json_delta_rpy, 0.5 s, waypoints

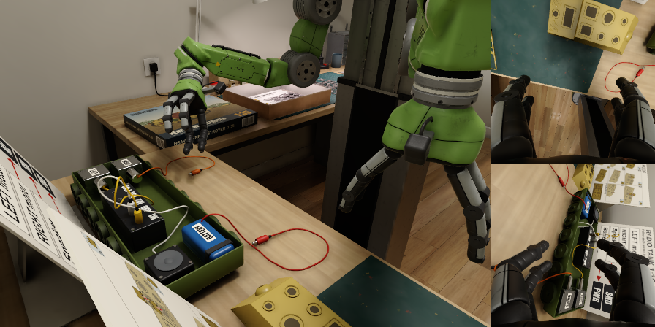R 451 -92 128, 45 71 -54, 51 30 81, 72, tips 19 -44 147, 18 44 147, -18 44 147, -18 -45 146. L 364 382 168, 0 0 -100, 31 -95 0, 126, tips 18 74 147, 18 -74 147, -18 -74 147, -18 74 147. Base. Camera 721 554 420, -49 -74 -46, -83 55 0

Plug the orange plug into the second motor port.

{"right": {"position": {"x": -28.4, "y": -32.5, "z": -34.6}, "rotation": {"roll": -39.2, "pitch": 10.1, "yaw": 28.1}, "thumb": {"thumb_x": -0.1, "thumb_y": -0.1, "thumb_z": -0.4}, "index": {"index_x": 0.0, "index_y": 0.0, "index_z": 0.1}, "middle": {"middle_x": 0.0, "middle_y": -0.1, "middle_z": 0.1}, "ring": {"ring_x": 0.0, "ring_y": 0.7, "ring_z": 0.5}}, "left": {"position": {"x": 0.2, "y": 0.0, "z": 0.0}}, "base": {"forward": 0.1, "left": 0.0, "turn_left": 0.0}}
